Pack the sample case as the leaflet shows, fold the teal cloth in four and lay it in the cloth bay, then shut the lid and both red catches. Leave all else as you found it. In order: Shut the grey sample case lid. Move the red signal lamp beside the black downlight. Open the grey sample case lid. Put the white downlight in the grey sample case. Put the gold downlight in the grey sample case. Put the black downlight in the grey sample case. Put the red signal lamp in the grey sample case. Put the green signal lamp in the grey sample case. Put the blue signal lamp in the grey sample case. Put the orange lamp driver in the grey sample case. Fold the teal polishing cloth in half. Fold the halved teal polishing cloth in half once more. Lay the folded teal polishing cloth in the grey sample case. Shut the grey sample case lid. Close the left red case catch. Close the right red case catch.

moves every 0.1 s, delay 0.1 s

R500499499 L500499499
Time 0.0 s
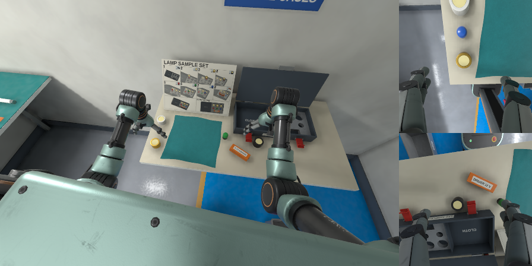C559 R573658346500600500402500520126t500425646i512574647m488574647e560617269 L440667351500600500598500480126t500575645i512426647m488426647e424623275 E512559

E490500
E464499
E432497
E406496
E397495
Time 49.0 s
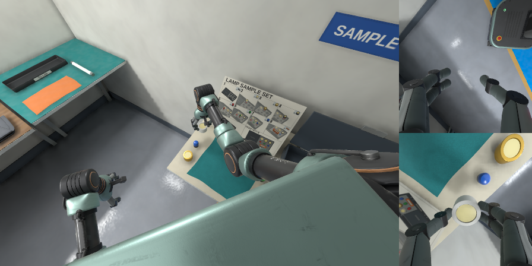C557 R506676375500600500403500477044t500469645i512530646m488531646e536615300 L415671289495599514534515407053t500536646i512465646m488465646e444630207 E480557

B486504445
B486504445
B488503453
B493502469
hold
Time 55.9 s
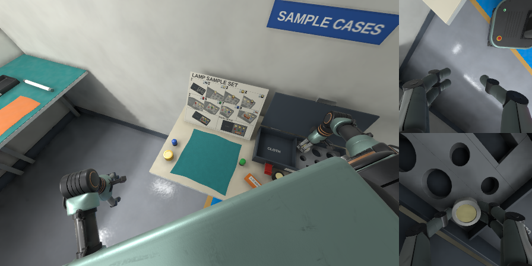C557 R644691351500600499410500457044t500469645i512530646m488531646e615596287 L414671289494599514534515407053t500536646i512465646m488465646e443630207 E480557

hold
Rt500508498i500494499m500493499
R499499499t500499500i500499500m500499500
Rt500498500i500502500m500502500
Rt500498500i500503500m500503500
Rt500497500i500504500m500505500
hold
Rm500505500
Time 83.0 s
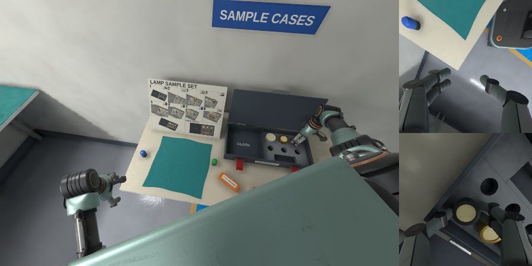C557 R638690361500600500419500441045t500468645i512530646m488532646e608598295 L414671289495599514534515407053t500536646i512465646m488465646e443630207 E480557

Rt500497500i500504500m500504500
hold
Rt500498500i500503500m500501500
Rt500498500
R500495499
R500488499
R497479496
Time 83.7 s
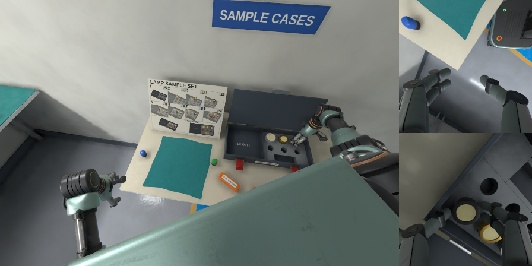C557 R638690361500600500419500441054t500464645i512535646m488535646e608598294 L414671289495599514534515407053t500536646i512465646m488465646e443630207 E480557

R490471492
R479471485
R465483476
R456494471
R454499470
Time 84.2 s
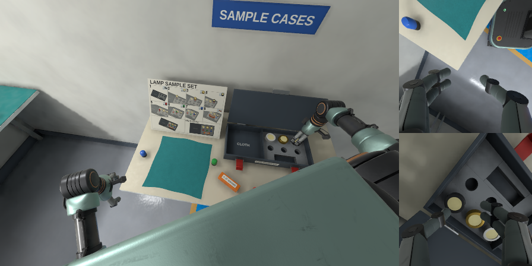C557 R629678355501600500419501441054t500464645i512535646m488535646e621588282 L414671289495599514534515407053t500536646i512465646m488465646e442630207 E480557

R454500470
R453500469
R454499470
R453499469
R455498470
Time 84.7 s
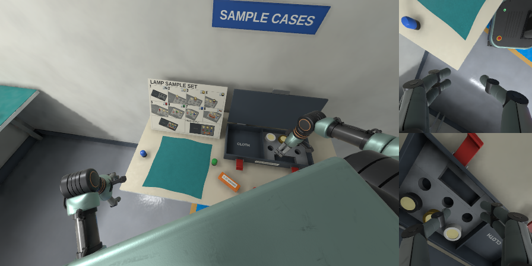C557 R605679339500600500419500441054t500464645i512535646m488535646e628578276 L414671289495599514534515407053t500536646i512465646m488465646e443630207 E480557

R455499470
R455499470
R454499469
R455499469
R455500468
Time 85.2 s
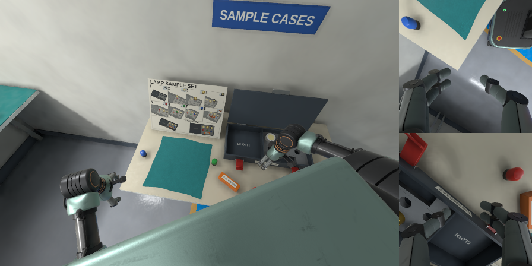C557 R581679324500600500419500441054t500464645i512535646m488535646e625589266 L415671289494599514534515407053t500536646i512465646m488465646e443630208 E480557

R462502464
R477506457
R493511454
R505515458
R509515468
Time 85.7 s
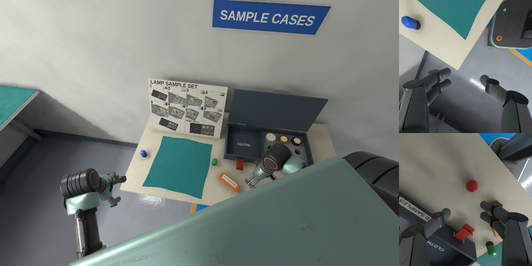C557 R566681304500600500419500441054t500464645i512535646m488535646e614603244 L415671290495599514534515407053t500536646i512465646m488465646e443630208 E480557

R506509484
R502503495
hold
hold
R500499499
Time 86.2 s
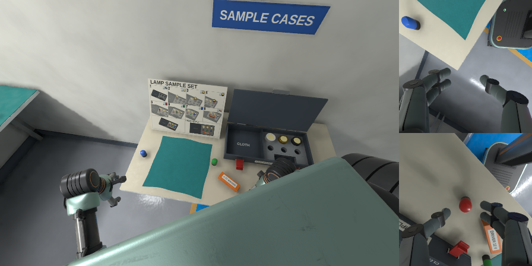C557 R568686295500600500419500441054t500464645i512535646m488535646e615599237 L415671290495599514534515407053t500536646i512465646m488465646e443630208 E480557

hold
R500503499t500501500i500499500m500499500
R500511499t500506500i500496500m500495500
R500515499t500501500i500499500m500499500
R499513499500499500500t500507499i500494499m500494499
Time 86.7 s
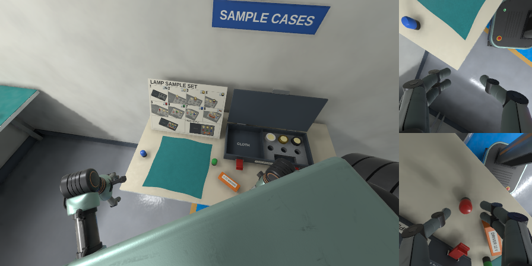C557 R568688295500600500419500441052t500465645i512534646m488534646e613601236 L415671290495599514534515407053t500536646i512465646m488465646e443630208 E480557

R499509500t500500501i500499500m500499500
R500505500
Rt500498501
Rt500499500
hold
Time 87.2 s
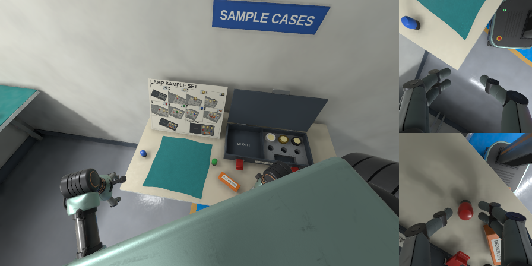C557 R568693295500600500420500440047t500467646i512531646m488532646e609604234 L415671290495599514534515407053t500536646i512465646m488465646e443630208 E480557

R500499499
hold
hold
hold
R500500500
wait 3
Rt500508500i500493500m500493500
Rt500512500i500489500m500488500
Rt500512500i500488500m500488500
Rt500511500i500488500m500488500
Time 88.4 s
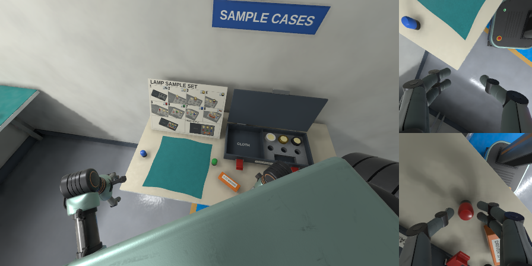C557 R568693295500600500420500440037t500472646i512527646m488527646e609604234 L415671290495599514534515407053t500536646i512465646m488465646e443630208 E480557

Rt500504499i500498500m500498500
Rt500509497i500496498m500495498
Rt500514494i500493497m500490496
Rt500514494i500491496m500488495
R500495500t500514495i500490497m500486496
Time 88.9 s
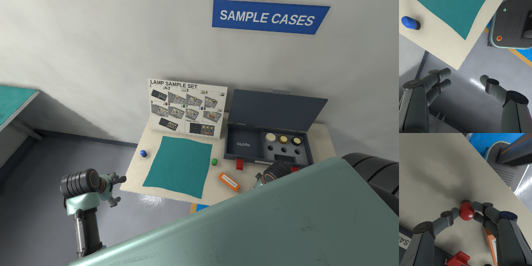C557 R568693295500600500420500440022t500481645i512519646m488521647e609604234 L415671290495599514534515407053t500536646i512465646m488465646e443630208 E480557

R500486500t500511496i500492498m500488496
R501476501t500509497i500494499m500490497
R502467503
R505466509
R511473519
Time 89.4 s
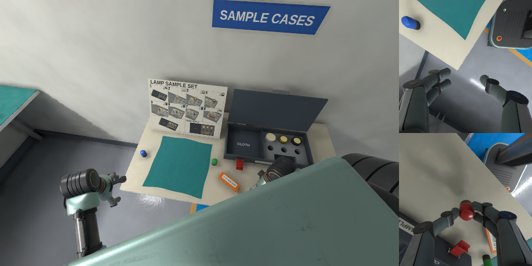C557 R569683296500600500420500440021t500481645i512518646m488520646e618597241 L415671290495599514534515407053t500536646i512465646m488465646e443630208 E480557

R515481528
R519489535
R523495541500501500500
R524499543
R525499544
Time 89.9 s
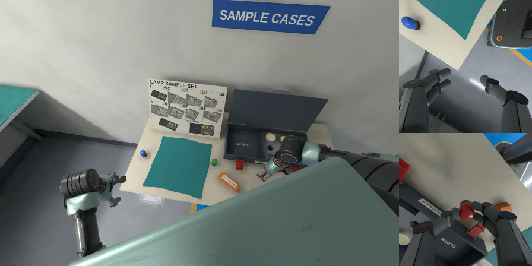C557 R578675311500600499419500441021t500481645i512518646m488520646e631574270 L414671289494599514534515407053t500536646i512465646m488465646e443630207 E480557

R525499543
R525499542
R525499543
R524500542t500510497
R522504540
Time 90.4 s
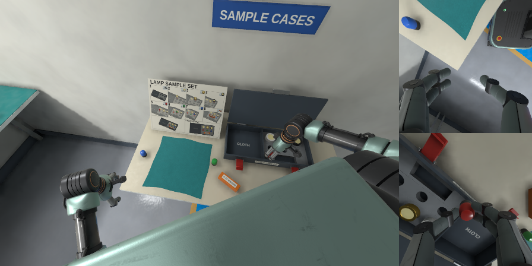C557 R591675336500600499419499441021t500481645i512518646m488520646e628580275 L414671290495599514534515407053t500536646i512465646m488465646e443630208 E480557

R519510535
R512516522t500512496i500493498m500488497
R505519509t500513495i500491497m500487496
R502513501t500512495i500492497m500488496
R501505499t500509497i500495498m500490497
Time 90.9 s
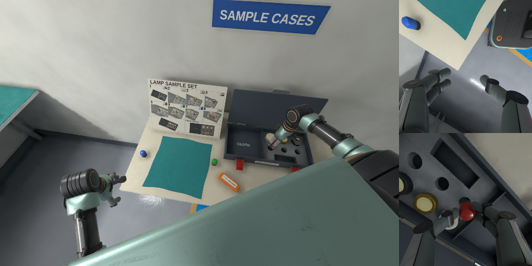C557 R599681351499600499419499441021t500481645i512518646m488520647e617598277 L415671289495599514534515407053t500536646i512465646m488465646e443630207 E480557

R500500498
hold
hold
hold
hold
hold
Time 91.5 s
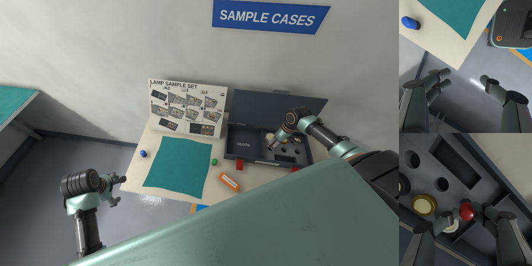C557 R600683351500600500419500441021t500481645i512518646m488520647e616599277 L415671289495599514534515407053t500536646i512465646m488465646e443630207 E480557

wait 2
R500502500
R500507501
R500509500
R499509499
R499509499
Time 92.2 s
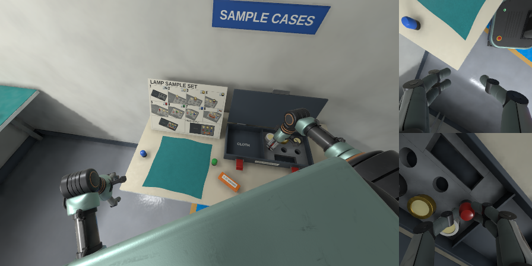C557 R600686351500600500419500441021t500481645i512518646m488520647e614602277 L415671289495599514534515407053t500536646i512465646m488465646e443630207 E480557

R499508499
R500505499
R500501499
R500499499
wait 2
Rt500505498i500498499m500495498
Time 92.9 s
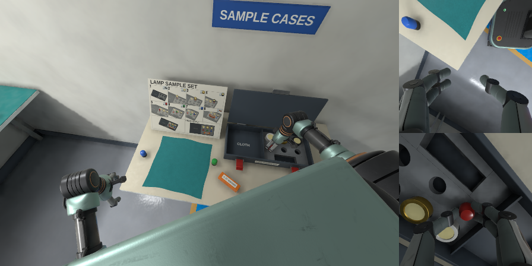C557 R600690351500600500419500441021t500481645i512518646m488520647e611605277 L415671289495599514534515407053t500536646i512465646m488465646e443630207 E480557

Rt500499500i500499500m500499500
Rt500498500i500501500m500501500
Rt500497500i500503500m500503500
Rt500497500i500504500m500504500
Rt500492500i500509500m500508500
Rt500491500i500510501m500508500
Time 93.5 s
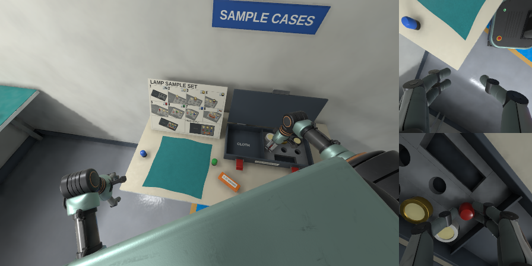C557 R600690351500600500419500441029t500477646i512521646m488524647e611605277 L415671289495599514534515407053t500536646i512465646m488465646e443630207 E480557

hold
Rt500496500
hold
R499495499
R499489499i500501500
R495480498
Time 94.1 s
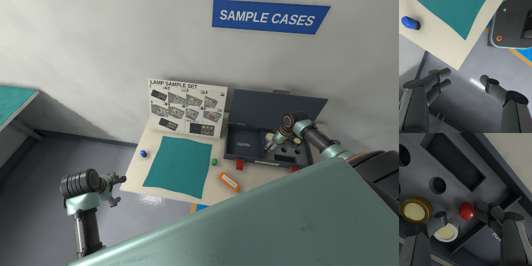C557 R600689351500600500419500441045t500468646i512530647m488531647e611604277 L415671289495599514534515407053t500536646i512465646m488465646e443630207 E480557

R486471495
R472473492500498500500
R457486488500497500500
R449497486500497500500
R446500486500497500500
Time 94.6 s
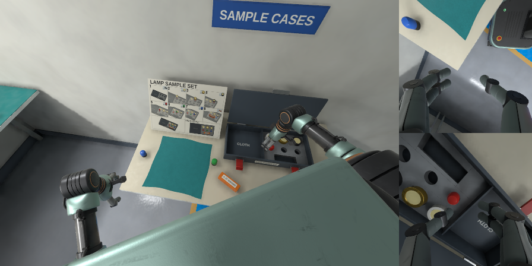C557 R588679348500600500421500439045t500468646i512531647m488531647e614602275 L414671289494599514534515407053t500536646i512465646m488465646e443630207 E480557

R446501486500497500500
R445501486500497500500
R447500486500496500500
R445500486500496500500
R446501486500497500500
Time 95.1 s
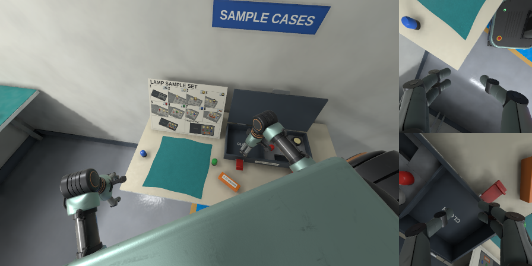C557 R560680341500600500425500434045t500468646i512531647m488531647e593620269 L415671289494599514534515407053t500536646i512465646m488465646e443630207 E480557

R446501486500497500500
R446501485500496500500
R447501486500496500500
R453505488
R464514490500498500500
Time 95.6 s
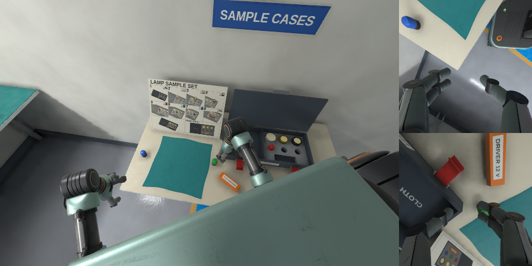C557 R532680334500600500429500430045t500468646i512531647m488531647e560630260 L415671289495599514534515407053t500536646i512465646m488465646e443630207 E480557

R478516493
R491509496
R498502499
hold
hold
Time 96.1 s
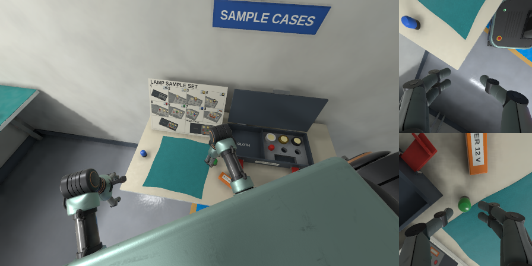C557 R521686331501600500430500428045t500468646i512531647m488531647e547630256 L415671289495599514534515407053t500536646i512465646m488465646e443630207 E480557

hold
hold
hold
R502500500
hold
hold
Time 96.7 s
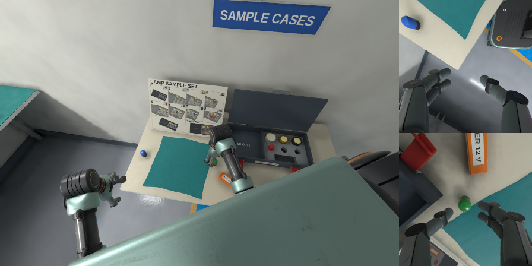C557 R521686332500600500430500428045t500468646i512531647m488531647e548630257 L415671289495599514534515407053t500536646i512465646m488465646e443630207 E480557

hold
R502507499500495500500t500498500i500501500m500501500
R503514499500491501500
R503515499500493501500t500499500
R502512499
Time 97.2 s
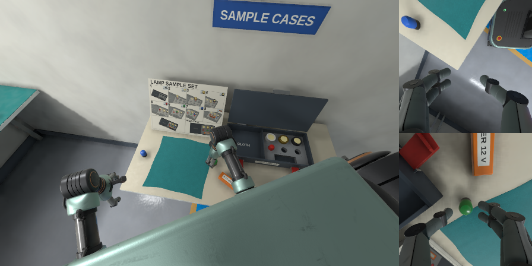C557 R522689332500600500435500424047t500467646i512531647m488531647e549630257 L415671289495599514534515407053t500536646i512465646m488465646e443630208 E480557

R501507499
hold
hold
hold
Rt500509500i500491500m500491500
Rt500512500i500488500m500488500
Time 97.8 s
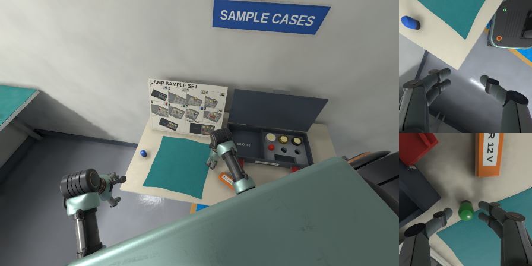C557 R522693332500600500437500422047t500467646i512531647m488532647e550630257 L415671289495599514534515407053t500536646i512465646m488465646e443630207 E480557

Rt500512500i500488500m500488500
Rt500506500i500495500m500495500
Rt500505499i500496499m500496499
Rt500510496i500493497m500492497
Rt500510496m500491497
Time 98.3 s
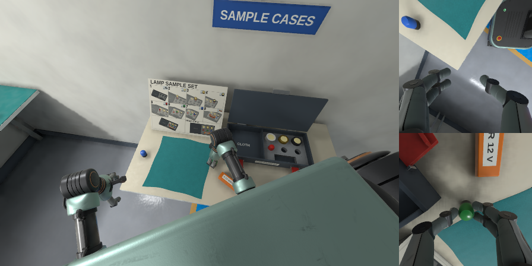C557 R522693332500600500437500422025t500479646i512520647m488521647e550630257 L415671289495599514534515407053t500536646i512465646m488465646e443630207 E480557

Ri500494498m500491497
R500493499t500509497i500494499m500490497
R500483499
R503472500
R508462501
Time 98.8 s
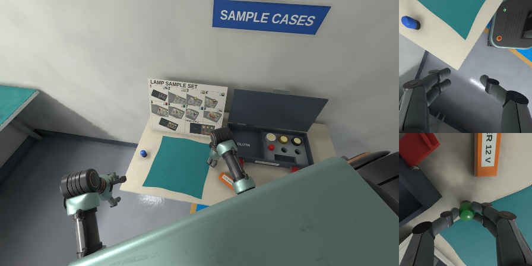C557 R522689332500600500437500422021t500480645i512517646m488521647e549630257 L415671289495599514534515407053t500536646i512465646m488465646e443630207 E480557

R521463503500501500500
R538473505500503500500t500511497i500493498m500489497
R550486507499504500500t500512496i500492497m500488496
R556495509499504500500t500509497i500495498m500490497
R556499509500504500500
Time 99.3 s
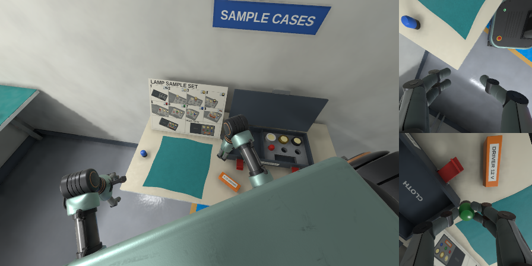C557 R537675334500600500434500425021t500481645i512517646m488520647e567630262 L415671289495599514534515407053t500536646i512465646m488465646e444630208 E480557

R554499508500504500500
R554499508500505500500
R555499508500505500500
R555499509500504500500
R556499509500504500500
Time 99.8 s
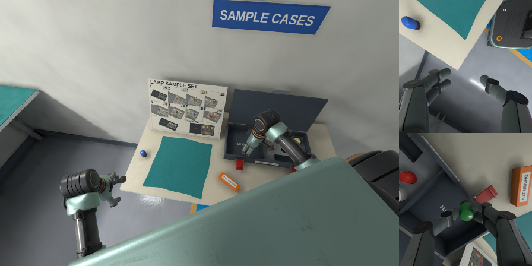C557 R565675339500600500428500430021t500480645i512517646m488520647e603614269 L415671289495599514534515407053t500536646i512465646m488465646e443630207 E480557

R555499509500504500500
R554498508501504500500
R555498508501504500500
R555498508500504499500
R552501508500504499500
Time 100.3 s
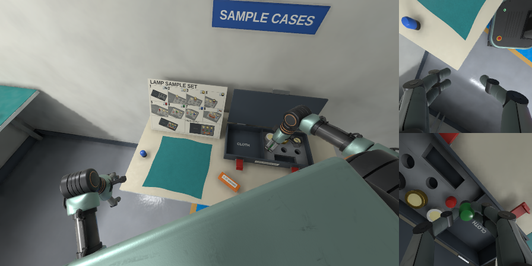C557 R595675344500600500423500436021t500480645i512517646m488520647e624588276 L414671289495599514534515407053t500536646i512465646m488465646e443630207 E480557

R550506507500504500500
R538512505501503500500
R521518503
R506517500t500510497
R499509498500500499500t500511496i500493498m500488496
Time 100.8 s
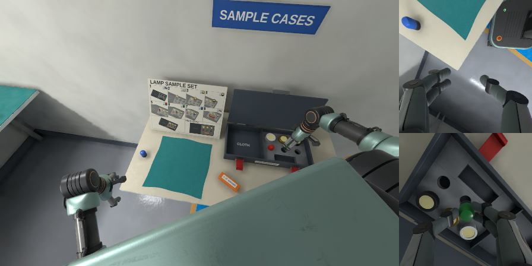C557 R617680348500600500419500441021t500480645i512517646m488520647e625585278 L414671289494599514534515407053t500536646i512465646m488465646e442630207 E480557

R499502498t500509497i500495498m500490497
hold
hold
R499499499
hold
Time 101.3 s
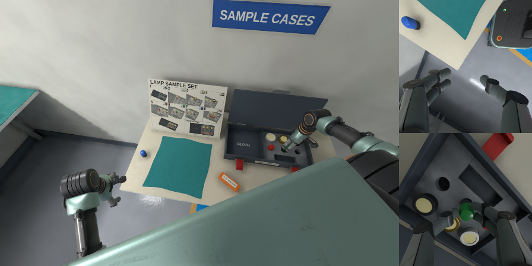C557 R618683348500600500420500441021t500480645i512517646m488520647e623589277 L415671289495599514534515407053t500536646i512465646m488465646e443630207 E480557

hold
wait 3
R499498498
R498498498
hold
hold
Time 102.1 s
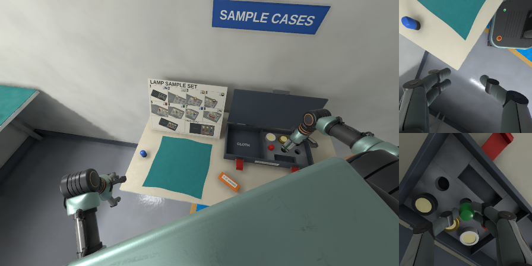C557 R617683348500600500420500441021t500480645i512517646m488520647e623589277 L414671289494599514534515407053t500536646i512465646m488465646e443630207 E480557

hold
R500503499
R501508499
R501510499
R500509499500500500500
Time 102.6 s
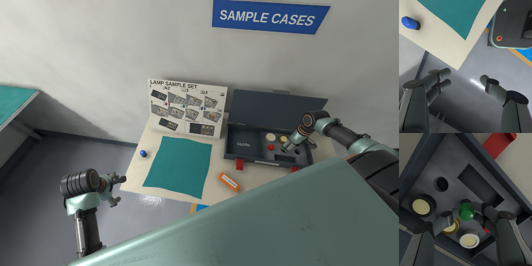C557 R618685348500600500419500441021t500480645i512517646m488520647e622591277 L415671289495599514534515407053t500536646i512465646m488465646e443630207 E480557

R499508499
R499508499
R499505498
hold
R500499499
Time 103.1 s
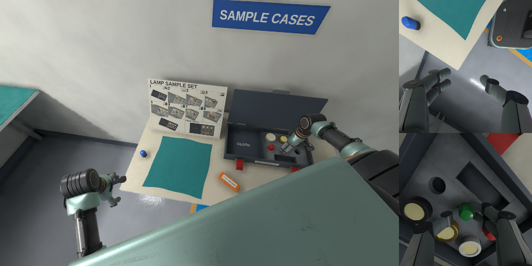C557 R617690348500600500419500441021t500480645i512517646m488520647e618596277 L415671289495599514534515407053t500536646i512465646m488465646e443630207 E480557

hold
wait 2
Rt500505499i500498500m500495499
Rt500500501i500499500m500499500
Rt500498500i500502500m500502500
Rt500498500i500503500m500503500
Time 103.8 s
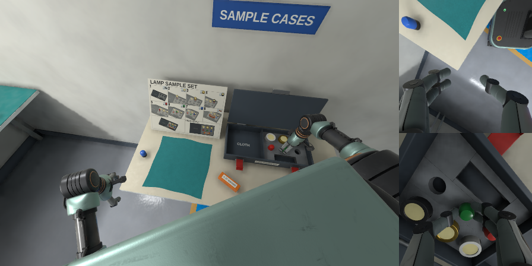C557 R618690348500600500419500441023t500479646i512518646m488521647e618596277 L414671289495599514534515407053t500536646i512465646m488465646e443630207 E480557

Rt500497499i500504500m500504500
Rt500492499i500509500m500508499
Rt500491500i500510501m500508500
hold
Rt500496500i500505500
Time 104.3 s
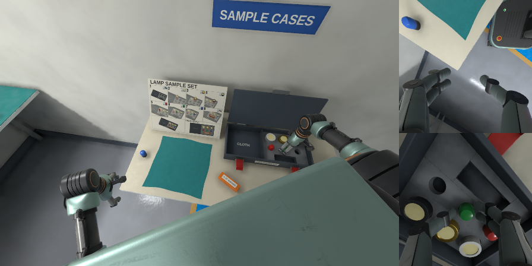C557 R618690348500600500419500441037t500472645i512525646m488528646e618596277 L414671289495599514534515407053t500536646i512465646m488465646e443630207 E480557

Rt500498500i500503500
R499495499
R499488499
R500479499
R501470498
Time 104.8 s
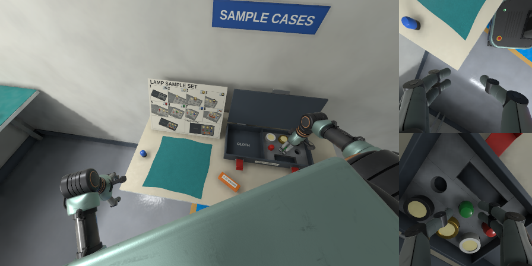C557 R617687348500600500419500441045t500468645i512531647m488531647e620594277 L415671289495599514534515407053t500536646i512465646m488465646e443630207 E480557

R500472498
hold
R499496499
hold
hold
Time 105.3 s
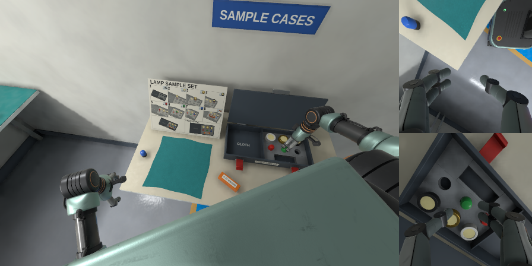C557 R618678348500600500419500441045t500468645i512531647m488531647e626583278 L414671289494599514534515407053t500536646i512465646m488465646e443630207 E480557

B500502504
B500508516
B501517532
B501526547
B500533559
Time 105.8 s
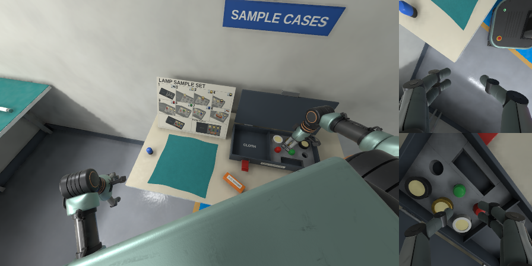C557 R616679348500600500419500441045t500468645i512531647m488531647e626583276 L413670289494599514534515407053t500536646i512465646m488465646e441630209 E480557

B500536566
B500537568
B500537568
B500532560
B500525548
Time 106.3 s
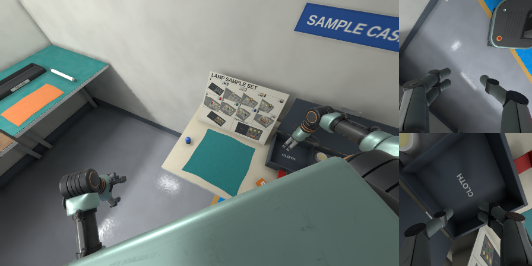C557 R618678348500600500419500441045t500468645i512531647m488531647e629583276 L415671289495599514534515407053t500536646i512465646m488465646e445630209 E480557

B500517534
B500508517
hold
hold
hold
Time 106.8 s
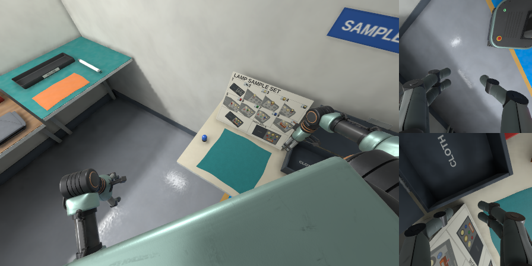C557 R618678348501600500419500441045t500468645i512531647m488531647e626583278 L415671289495599514534515407053t500536646i512465646m488465646e443630207 E480557

hold
hold
hold
hold
hold
